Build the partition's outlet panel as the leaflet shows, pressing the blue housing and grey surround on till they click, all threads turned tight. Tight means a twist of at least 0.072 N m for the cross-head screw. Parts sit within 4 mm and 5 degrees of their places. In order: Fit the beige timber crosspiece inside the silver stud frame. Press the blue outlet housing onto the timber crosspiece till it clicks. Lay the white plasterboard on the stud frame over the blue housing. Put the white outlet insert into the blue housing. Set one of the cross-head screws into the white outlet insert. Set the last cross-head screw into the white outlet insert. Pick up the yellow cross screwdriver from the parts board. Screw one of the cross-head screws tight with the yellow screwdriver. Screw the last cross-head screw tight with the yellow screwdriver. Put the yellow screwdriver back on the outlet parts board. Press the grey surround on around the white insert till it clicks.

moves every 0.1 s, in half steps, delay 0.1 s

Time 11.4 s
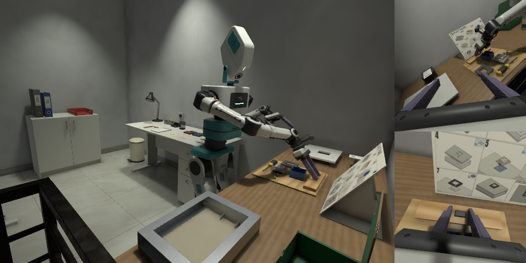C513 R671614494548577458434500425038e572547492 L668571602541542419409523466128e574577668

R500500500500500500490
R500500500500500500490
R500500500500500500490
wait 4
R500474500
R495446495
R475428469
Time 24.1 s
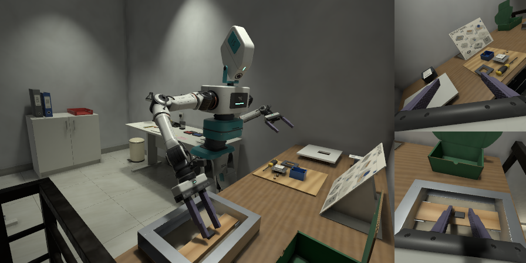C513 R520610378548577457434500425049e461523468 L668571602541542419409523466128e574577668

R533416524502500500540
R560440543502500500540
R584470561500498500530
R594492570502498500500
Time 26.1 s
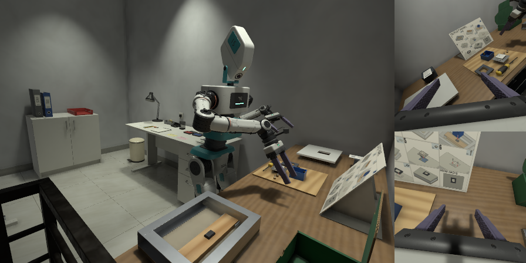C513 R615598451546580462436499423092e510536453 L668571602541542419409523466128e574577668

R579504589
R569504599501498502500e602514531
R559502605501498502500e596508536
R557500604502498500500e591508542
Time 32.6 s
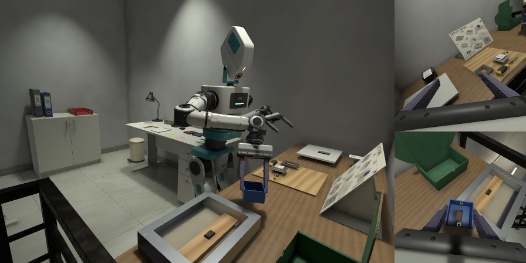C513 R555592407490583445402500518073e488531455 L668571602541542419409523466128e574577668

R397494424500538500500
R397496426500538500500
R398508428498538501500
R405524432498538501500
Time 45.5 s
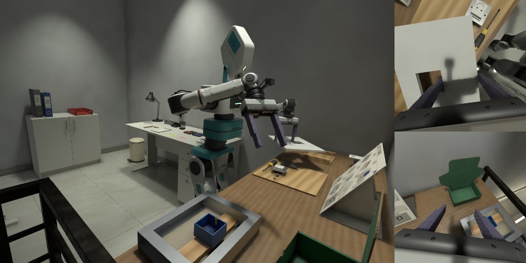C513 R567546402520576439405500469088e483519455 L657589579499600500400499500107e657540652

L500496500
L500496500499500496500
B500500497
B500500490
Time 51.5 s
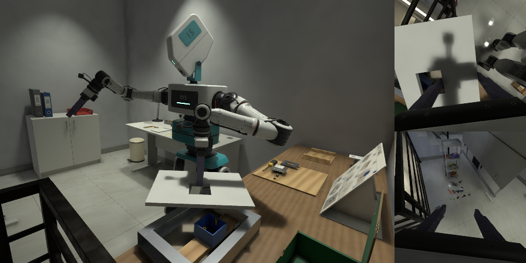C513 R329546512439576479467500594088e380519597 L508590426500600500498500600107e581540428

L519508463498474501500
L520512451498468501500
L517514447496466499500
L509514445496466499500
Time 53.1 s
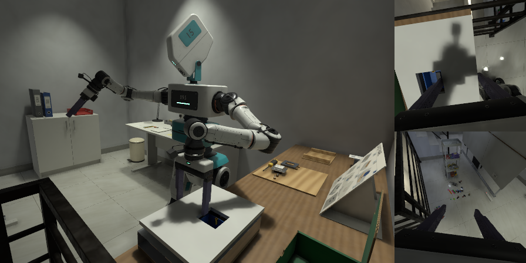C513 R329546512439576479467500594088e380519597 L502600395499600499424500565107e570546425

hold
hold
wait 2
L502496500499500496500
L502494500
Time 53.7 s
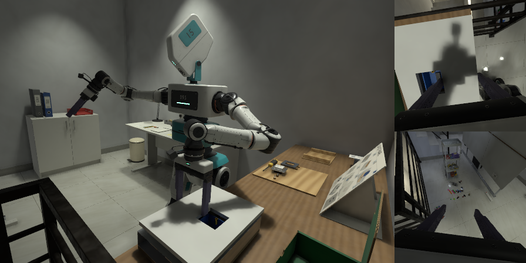C513 R329546512439576479467500594088e380519597 L502601395499600500424500565107e569547425

hold
hold
hold
L500498500
L496502501
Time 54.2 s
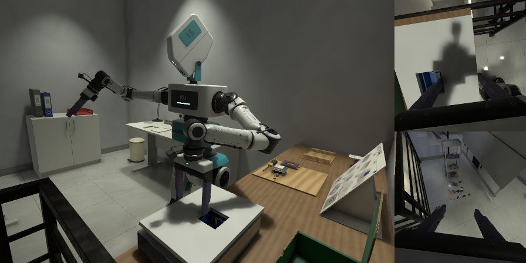C513 R329546512439576479467500594088e380519597 L502600395500600500424500565107e569547425

L495504503
L496504501
hold
L500496500498500500500
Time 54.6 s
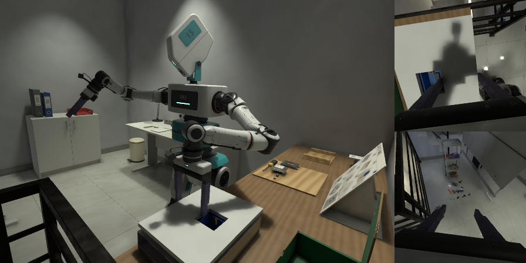C513 R329546512439576479467500594088e380519597 L501602395500600500424500565107e568547425

hold
hold
hold
L500496502
L498498501
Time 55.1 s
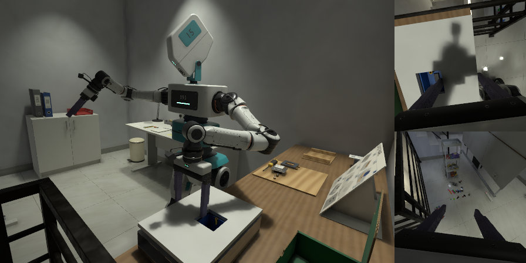C513 R329546512439576479467500594088e380519597 L501602395500600500424500565107e568547425

L500500500
L500502500
L502504500
L500504500
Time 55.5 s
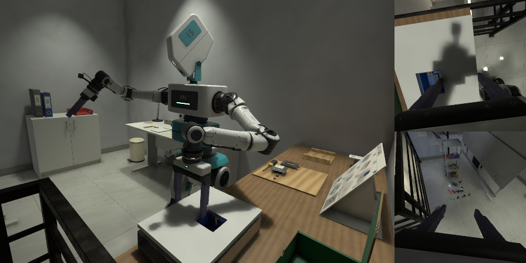C513 R329546512439576479467500594088e380519597 L500603395500600500424500565107e568548425

L500502500
L500502502
L502500500497500497500
hold
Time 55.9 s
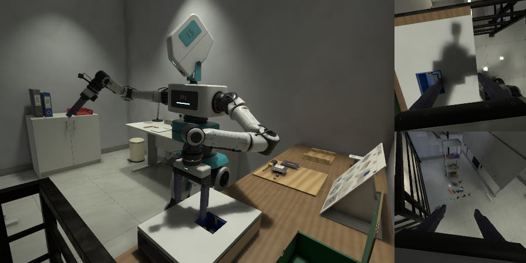C513 R329546512439576479467500594088e380519597 L500605395500600500424500565107e568548425

hold
L500502500502500500513
hold
hold
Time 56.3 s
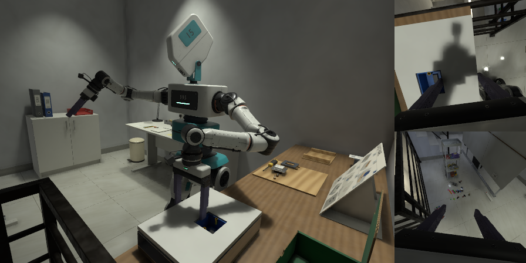C513 R329546512439576479467500594088e380519597 L500605395500600500425500566107e568548425

hold
hold
hold
hold
hold
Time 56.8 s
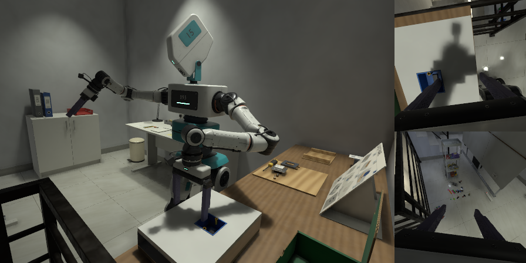C513 R329546512439576479467500594088e380519597 L500605395500600500424500566120e568548425

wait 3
L500474500500500500460
L500446502500500500460
L496420501500500500460e491468486
L490402500e489448479
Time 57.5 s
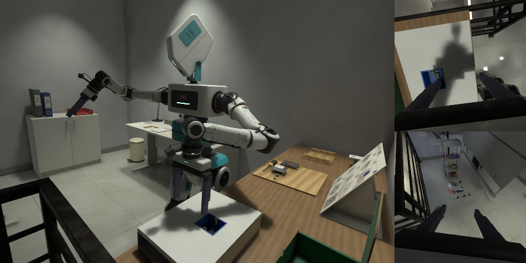C513 R329546512439576479467500594088e380519597 L500597395500600500424500566119e568547425

L489390503500500498460e486426474
L492390506500500498478e489422479
L499420506e498440489
L506462501e509464498
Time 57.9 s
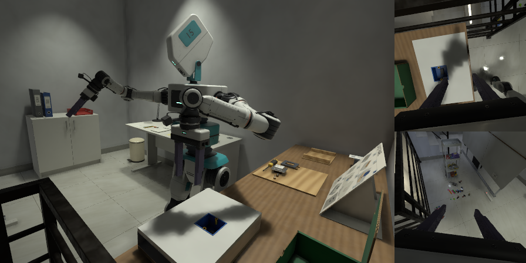C513 R329546512439576479467500594088e380519597 L498573396500600499425501566067e565532420

L509514496e516480502
L510550494e521494505
L509548496
L505528497
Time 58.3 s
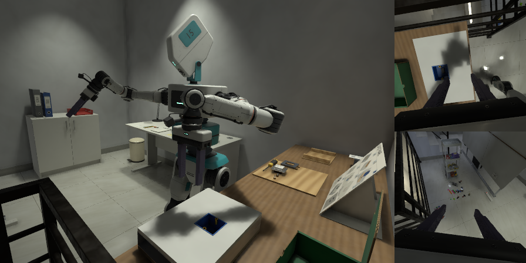C513 R329546512439576479467500594088e380520597 L500578395501600500424501566066e568527420

hold
hold
hold
B502500500
B509500500
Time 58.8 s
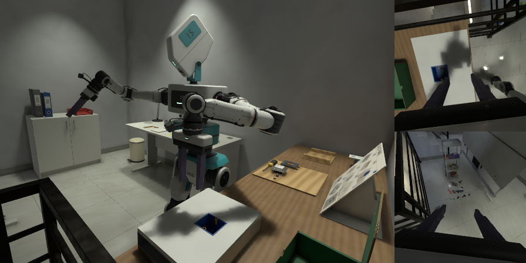C513 R329546512439576479467500594088e380520597 L500580395500600500425500566066e569528420

B519500500
B530500500
B540500500
B548500500
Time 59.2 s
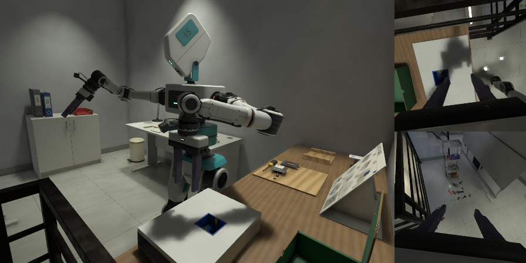C513 R324546507439576479467500594088e375520591 L495580390500600499425500566066e564528415

B555500500
B560500500
B563500500
B565500500
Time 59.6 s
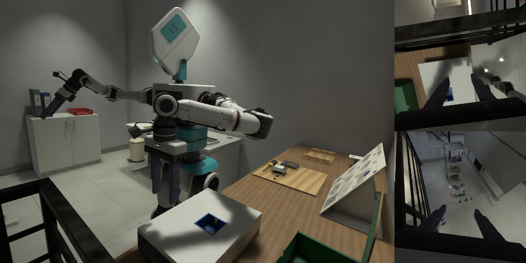C513 R308546488439576479467500594088e359520573 L480580371500600500425500566066e549528396

B566500500
B564500500
B561500500
B557500500
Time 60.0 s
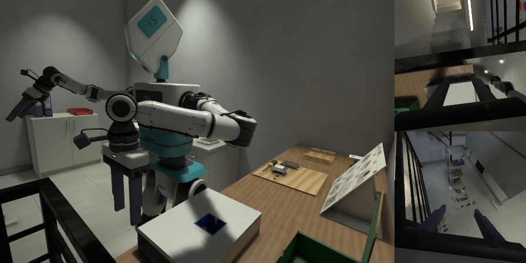C513 R289546466439577479467500594088e340520551 L460580349500600500425500566066e530528374

B551500500
B543500500
B535500500
B525500500
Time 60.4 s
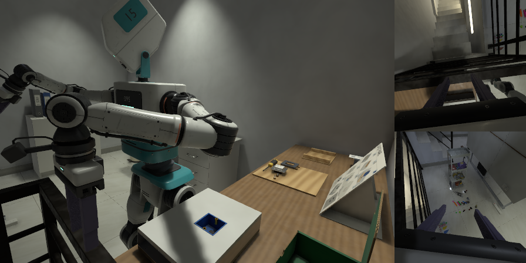C513 R274546448439577479467500594088e325520533 L445580331501600500425500566066e514528357

B515500500
hold
B500500504
B499500510
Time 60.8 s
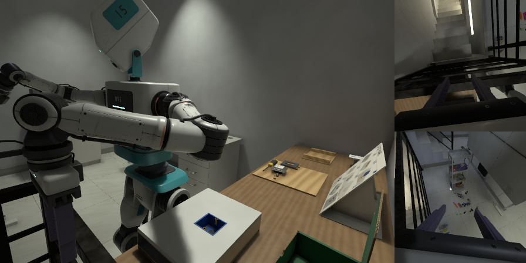C513 R269546443439577479467500594088e320520527 L440580326501600500425500566066e509528351

B500500517
B501500524
R500500498 L502502500 B501500531
B501500537
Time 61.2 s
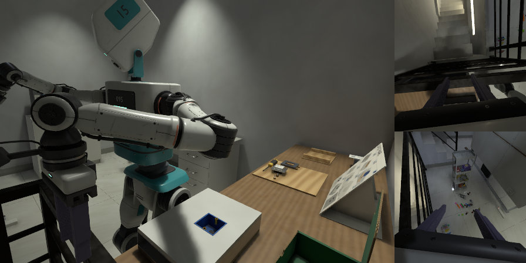C513 R271546434440576476462500593088e317520521 L448580326500600500421501562066e516528355

R500500498 B500500543
R500500498 B500500549
B500500554
L502500499 B500500559
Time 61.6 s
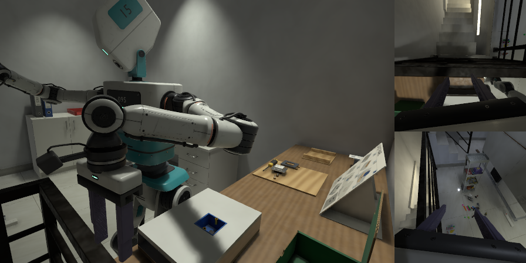C513 R277546411444577468450500587088e312520503 L467580327500600500414501551066e531528365

R500500498 B500500563
L502500500500498500500 B500500567
B500500571
B500500575
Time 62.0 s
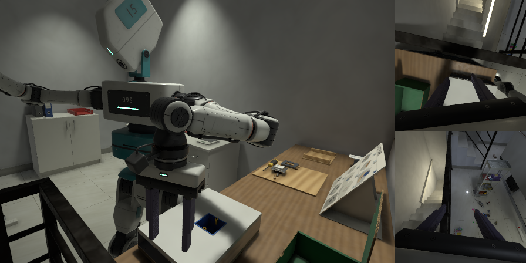C513 R293546379451577458435500576088e309520476 L496580334500600500406500533066e551528383

R502498500 B500500578
B500500580
B500500581
R500500500 B500500582
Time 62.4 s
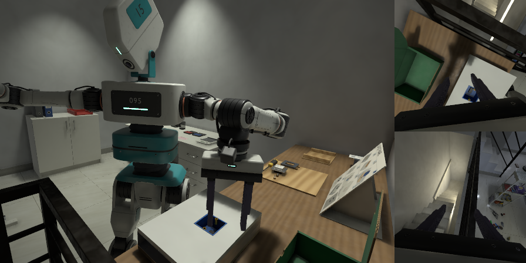C513 R320546345463577448418500558088e312520443 L528580350500600500400500509066e569528410

B500500582
B500500582
B500500581
B500500580
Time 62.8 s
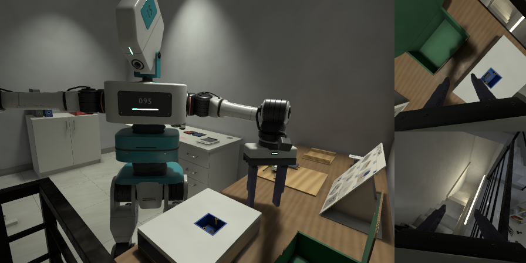C513 R357546317477577440406500535088e325520409 L556580374500600500401500483066e581528443

B500500578
B500500576
B500500573
B500500570
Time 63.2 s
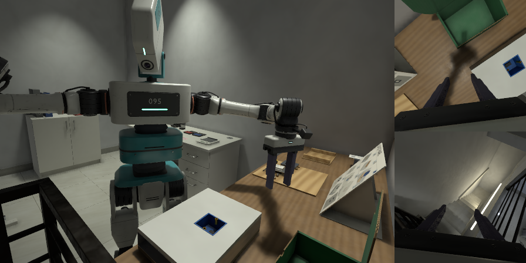C513 R398546299492577436401500512088e344520382 L577580403500600500408500460066e585528477

B500500566
B500500561
B500500556
R498500500 B500500551
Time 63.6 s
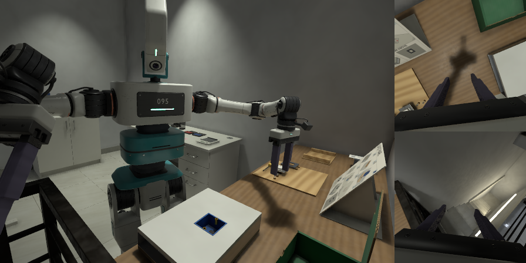C513 R434546293506577436400500491088e365520362 L589580431500600500419500442066e581528505

B500500545
L499500498 B500500539
B500500533
R498500500 B500500527
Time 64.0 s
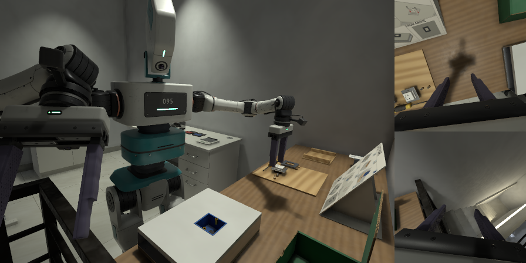C513 R460546293515577437403500477088e382520352 L593580452500600500428500431066e575528523

B500500521
B500500514
R498500500 L500500498500502500500 B500500507
hold
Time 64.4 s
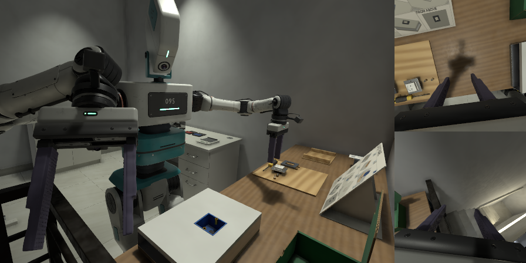C513 R472546294519576438405500470088e390520347 L594580462500600500433500426066e572528532

L500498498500500500500
hold
L500500500
hold
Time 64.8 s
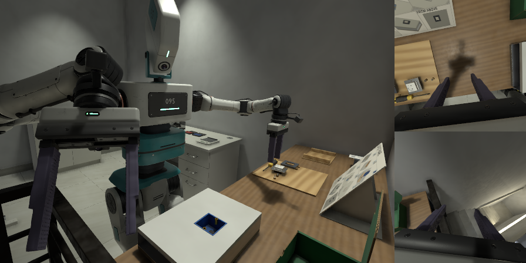C513 R473546294519576439405500470088e390520347 L595580462500600500432500426066e571528532

hold
L521512507
L543522517499500498500
L561524537495498495500
L570520560494498492500
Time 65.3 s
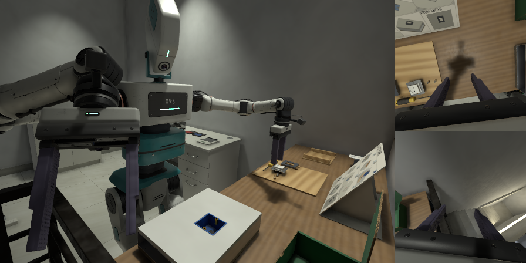C513 R473546294519576439405500470088e390520347 L601583464501600499432500426066e571528532

L561522579492498490500
L550526590489498487500
L545528595485496484500
L545528595484494482500
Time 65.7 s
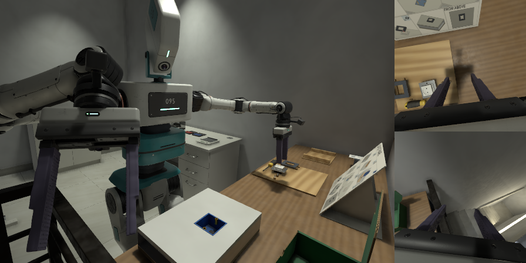C513 R473546294519576439405500470088e390520347 L614589483510599492434500425066e565527547

L545530593482494479500
L543530593479494476500
L544530591478494472500
L543532586476494470500
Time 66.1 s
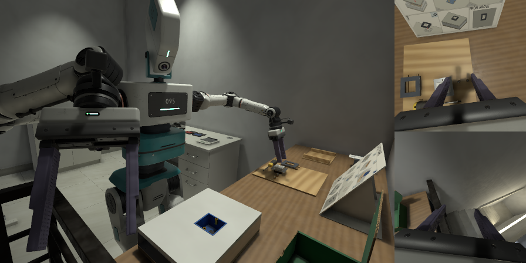C513 R473546294519576439405500470088e390520347 L624595504527594479437500422066e552519565

L536532571478494472500
L529530552483494477500e473492520
L518526529491496487500e490504508
L507516512
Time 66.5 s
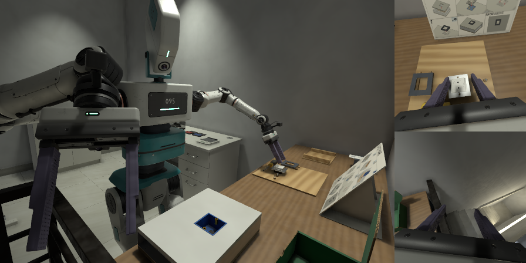C513 R473546294519576439405500470088e390520347 L631602518544584468441500419066e542513572

L500510502
hold
hold
hold
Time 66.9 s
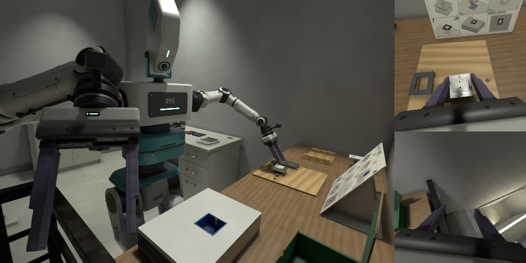C513 R473546294519576439405500470088e390520347 L631604519545583467441500419066e542513572

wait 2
L501512504500502498500
L502524509
L502526509
L499522504
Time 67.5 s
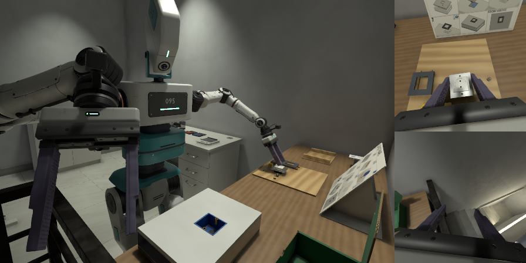C513 R473546294519576439405500470088e390520347 L632607519545583467440501420066e543514572

L498518500
L500516500
L500510500
L500506500
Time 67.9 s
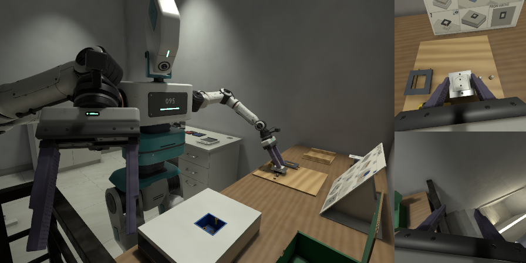C513 R473546294519576439405500470088e390520347 L632611520545583467440501420066e544515571

hold
hold
L500500500498500500460
L500500500498500500460
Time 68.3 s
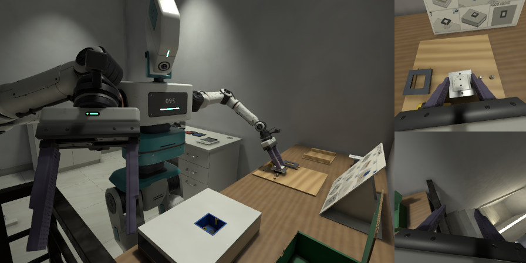C513 R473546294519576439405500470088e390520347 L632612520545583467440501420066e545515571

L500498500500500500460
hold
L500500500500500500460
L500500500500500500490
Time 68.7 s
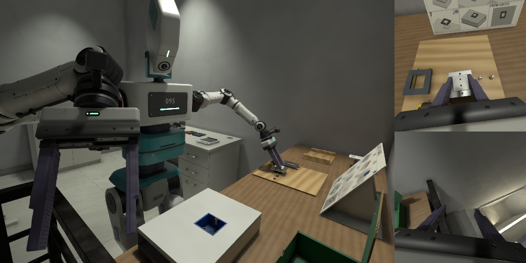C513 R473546294519576439405500470088e390520347 L631612520545583467440500420047e545515571

L500500500500500500490
L500500500500500500490
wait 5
L500474500
L498450493500504500500
L484442457500514500500
